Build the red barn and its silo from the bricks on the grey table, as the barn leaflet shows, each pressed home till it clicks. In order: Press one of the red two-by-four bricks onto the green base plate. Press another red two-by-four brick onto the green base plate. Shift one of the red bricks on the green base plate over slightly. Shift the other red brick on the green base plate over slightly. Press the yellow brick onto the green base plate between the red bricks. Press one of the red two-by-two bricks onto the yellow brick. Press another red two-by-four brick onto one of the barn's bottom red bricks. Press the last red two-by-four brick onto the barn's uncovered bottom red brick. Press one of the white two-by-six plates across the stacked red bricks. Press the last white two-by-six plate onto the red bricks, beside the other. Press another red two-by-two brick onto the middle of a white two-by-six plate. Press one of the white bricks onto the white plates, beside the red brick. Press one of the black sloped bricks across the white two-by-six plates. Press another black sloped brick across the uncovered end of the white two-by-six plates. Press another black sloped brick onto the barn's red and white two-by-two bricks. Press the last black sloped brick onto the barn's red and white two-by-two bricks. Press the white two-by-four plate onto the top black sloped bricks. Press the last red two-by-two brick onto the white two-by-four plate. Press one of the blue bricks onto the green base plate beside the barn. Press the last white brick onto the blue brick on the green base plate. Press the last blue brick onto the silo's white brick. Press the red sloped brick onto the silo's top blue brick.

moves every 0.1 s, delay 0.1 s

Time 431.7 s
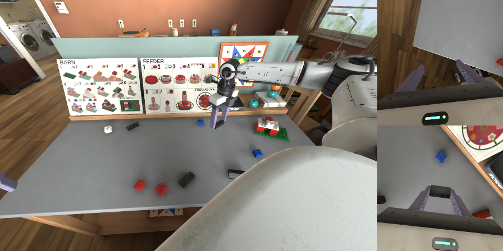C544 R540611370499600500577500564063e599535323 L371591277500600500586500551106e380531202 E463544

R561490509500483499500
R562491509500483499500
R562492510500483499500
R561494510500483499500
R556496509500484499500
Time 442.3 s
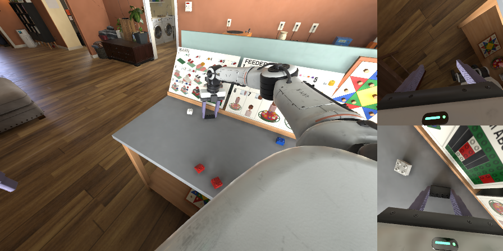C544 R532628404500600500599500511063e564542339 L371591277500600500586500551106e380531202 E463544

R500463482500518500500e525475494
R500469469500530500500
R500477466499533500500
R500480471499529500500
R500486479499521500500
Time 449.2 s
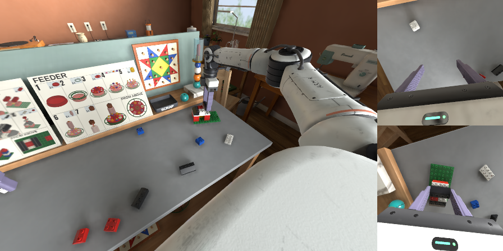C543 R526608402500600500515500401063e565532338 L371591277500600500586500551106e380531203 E463544

R502507501
R501511500
R499511500
R499509500
R499506500
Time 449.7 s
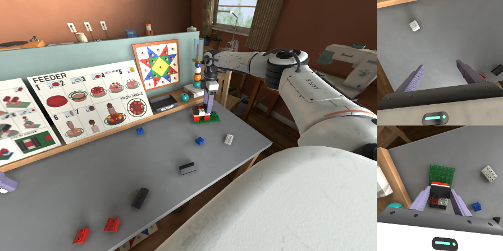C544 R526612402500600500515500401063e565534339 L371591277500600500586500551106e380531203 E463544

R500504500
R500504500
R500505500
R500507500
R500511500
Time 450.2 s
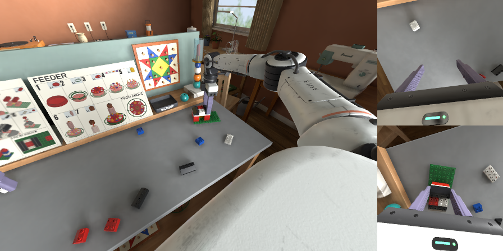C543 R526614402500600500515500401063e564535339 L371591277500600500586500551106e380531203 E463544

R500515500
R500520500500499499500
R500517500
hold
hold
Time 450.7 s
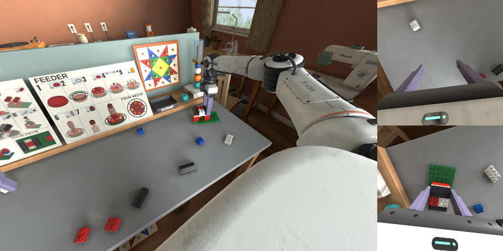C543 R526615403500600500515500401063e563536340 L371591277500600500586500551106e380531204 E463544

R500509500
R500502500499499500511
R500501500
R500500499500500500500
hold
R500497500
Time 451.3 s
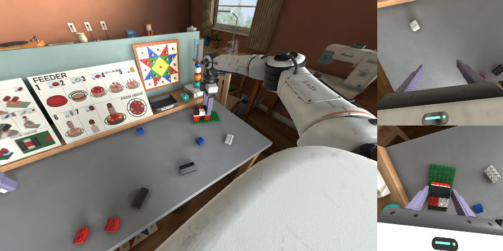C544 R526615402500600500516500401074e564535339 L371591277500600500586500551106e380531203 E463544

R499484500500499500500
R496472495500496500500e504485499
R485477475500483500500e515483496
R473490456499470500500e520488494
R468498447499464500508
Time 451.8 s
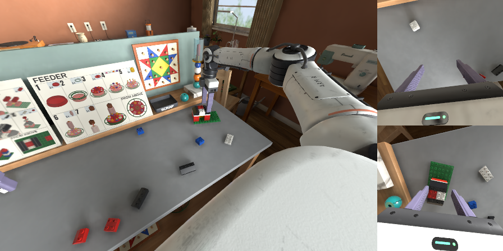C543 R523607398500600500527500404074e568530338 L371591277500600500586500551106e380531203 E463544

R466501445499462500500
R466502444499462500500
R465503444499462500500
R465503445499462500500
R465504445499463500500e485495503
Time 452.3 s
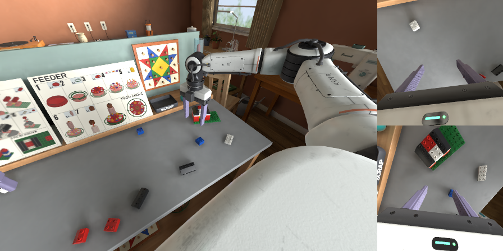C543 R505607368501600500582499443082e572528336 L371591277500600500586500551106e380531203 E463544

R466505445499463501500
R466506445499463501500
R467507445499463500500
R467507445499463500500
R466507445499463500500e461499502
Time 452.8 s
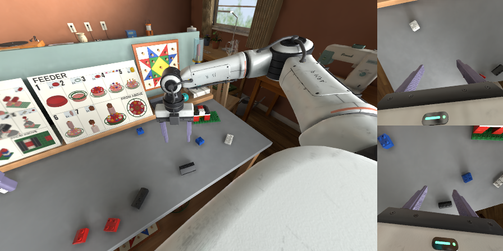C544 R487610338501600501599499511082e560527339 L371591277500600500586500551106e380531203 E463544

R466507446499463500500e455498499
R467508446499463500500
R467509446499463501500
R468510448499465501500
R470511452499468501500
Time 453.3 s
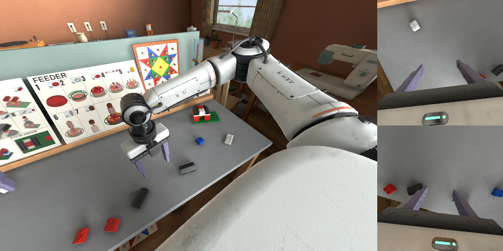C544 R469614308501600500568499573082e535528337 L371591277500600500586500551106e380530203 E463544

R476512462499474501500
R484512474499482501500
R491509485500490500500
hold
hold
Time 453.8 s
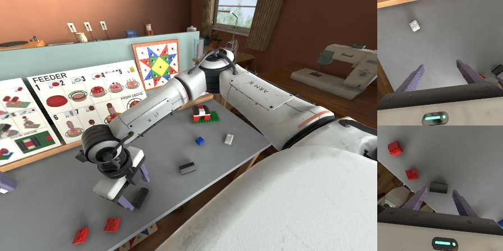C544 R458620290501600500532500595082e517532331 L371591277500600500586500551106e380530203 E463544

hold
hold
hold
R499507499
R499513498499501500500
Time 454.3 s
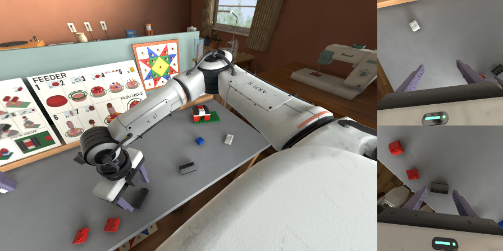C543 R458620290501600500532500595082e517532331 L371591277500600500586500551106e380531203 E463544

R499516498
R500514499
R500511500
R500507500501500501460
R500504500500500501460
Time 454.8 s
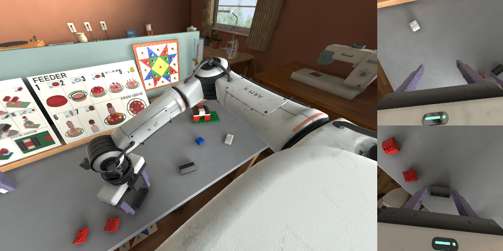C543 R457627290501600499532500595082e516537331 L371591277500600500586500551106e380531203 E463544

R500501500500500500460
hold
hold
R500500500500500500460
R500497500500500500490
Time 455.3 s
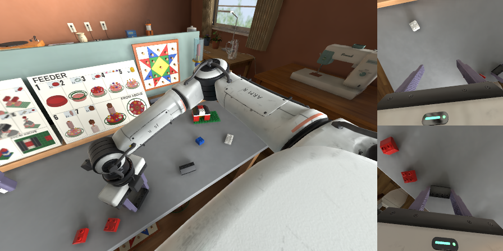C543 R457628289501600500533500595063e516537331 L371591277500600500586500551106e380531203 E463544

R501482501500500500490e503487501
R503467506500499500490e510477504
R514468527500496500500
R525478548500494500500
R529486557499493500500
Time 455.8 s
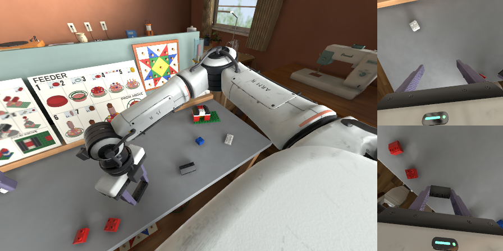C543 R460617295500600500530500595063e521530333 L371591277500600500586500551106e380531203 E463544

R529488556500493499500
R528489554501494499500
R528490554501493499500
R529492555501493499500
R528492555500493500500e534499500
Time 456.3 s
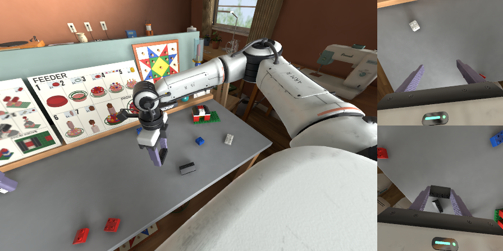C543 R476611325500600499518501598063e548528339 L371591277500600500586500551106e380531203 E463544

R528492555500493500500e531497498
R528493555501493500500
R528494555501493499500
R528494555501493499500
R528495555501493500500
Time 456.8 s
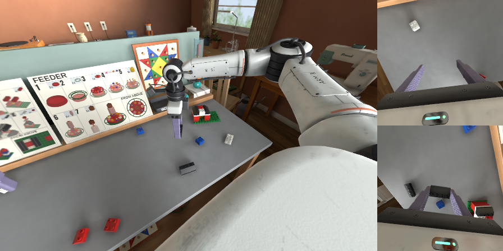C544 R491606355500600499505501600063e563528338 L371591277500600500586500551106e380531203 E463544

R529496555501493500500
R529497555501493500500
R528498555501493500500
R526499551501493499500
R522502544501494499500
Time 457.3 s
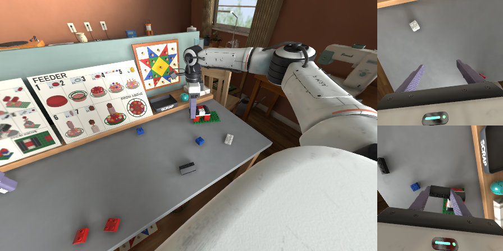C543 R507604385500600499492501600063e565531338 L371591277500600500586500551106e380531203 E463544

R515505533501496500500
R510507521501497500500
R504506511
R501505503
R499504500
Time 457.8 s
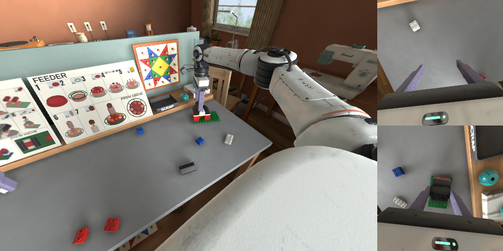C544 R515607400500600499485501599063e558534339 L371591277500600500586500551106e380531203 E463544

R499503500
hold
hold
hold
R499501500
R499503500
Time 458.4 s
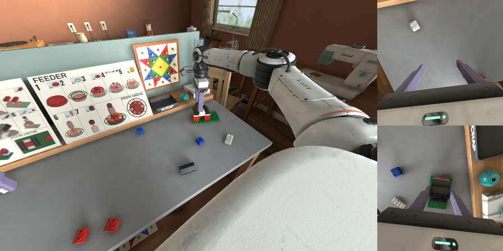C543 R514608400500600500485501599063e557534339 L371591277500600500586500551106e380531203 E463544

R499503500
R499503500
R500504500
R500505500
R501508500
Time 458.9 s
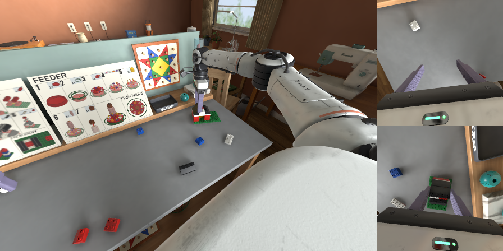C543 R514609400500600499485501599063e557535340 L371591277500600500586500551106e380531203 E463544

R501512500
R501517500
R501521500
R501522500500500500500
hold
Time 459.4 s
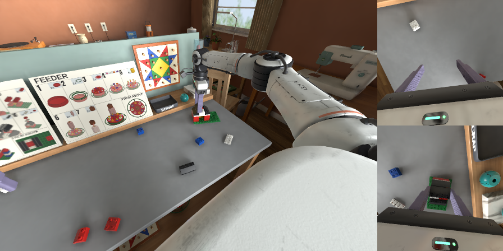C543 R514610402500600501485499599063e556536341 L371591277500600501586500551106e380531204 E463544

hold
hold
R501522500
R501525500
hold
R502520500
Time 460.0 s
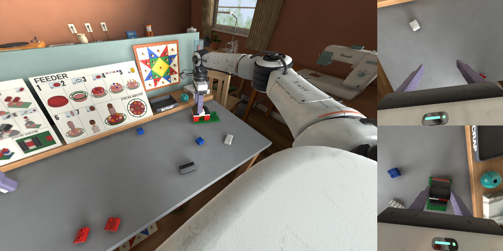C543 R514611401500600500485500599064e556537341 L371591277500600500586500551106e380531204 E463544

hold
hold
R502510500e501499500 Le500500501
R502502500499500499511
R502500500
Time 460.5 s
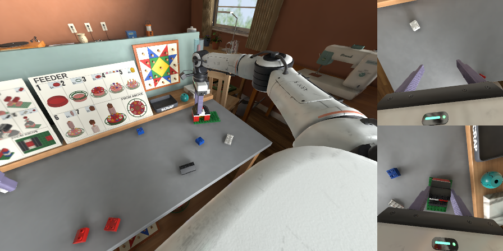C543 R514612401500600501485499599063e557536340 L371591277500600500586500551106e380531203 E463544

hold
hold
R500498499500500500500
R499485500
R500472500
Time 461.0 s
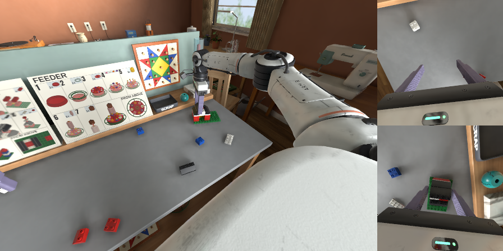C544 R514611400501600500485500599074e557535339 L371591277500600500586500551106e380531203 E463544

R503478501
R507493501
R506500501
hold
hold
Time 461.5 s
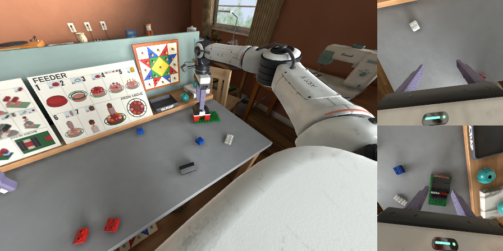C544 R516603401500600500485500599074e559532339 L371591277500600500586500551106e380531203 E463544

R500501500500500500463
hold
hold
hold
hold
hold
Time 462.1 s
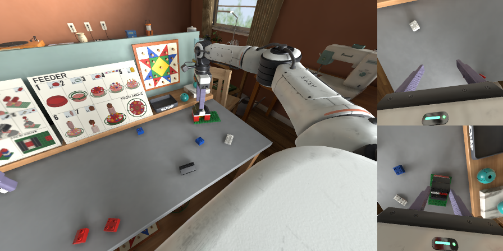C543 R516603401500600500485500599051e559532339 L371591277500600500586500551106e380531203 E463544

hold
R500502500
R500505500
R500509500
R500512500
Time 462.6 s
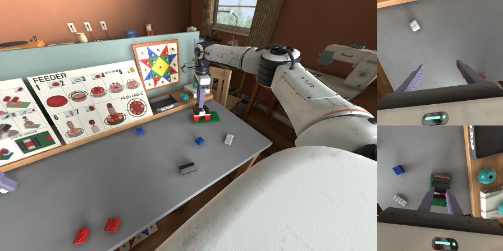C543 R516604401500600500485500599037e559532339 L371591277500600500586500551106e380531203 E463544

R501518500
R501523500
R501525500
hold
hold
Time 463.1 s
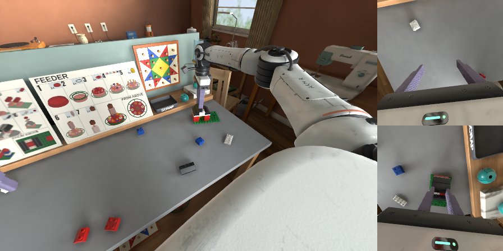C543 R516605402500600500485500599037e558533341 L371591277500600501586500551106e380531204 E463544

R501529500
R501532500
hold
R501533500
hold
R500505504499500500500 L500502504
hold
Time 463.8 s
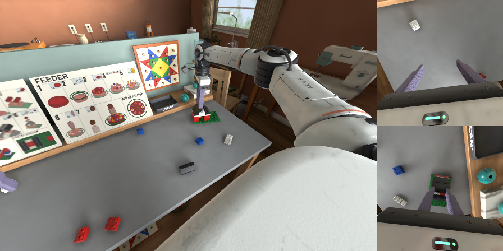C543 R516605402500600500485500599037e558533341 L371591277500600501586500551106e380531204 E463544

hold
hold
R500505500
hold
R500502500
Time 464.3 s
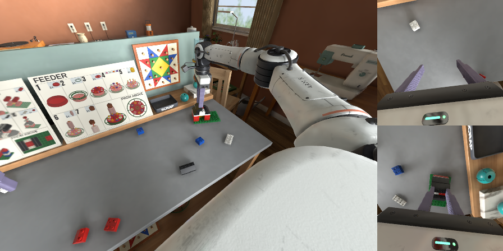C543 R516604402500600500485500599037e557533340 L371591277500600500586500551106e380531203 E463544

R500499500500500500540
R499497500500500500540
R497496500500500500540
R495497499500500500535
R495499499
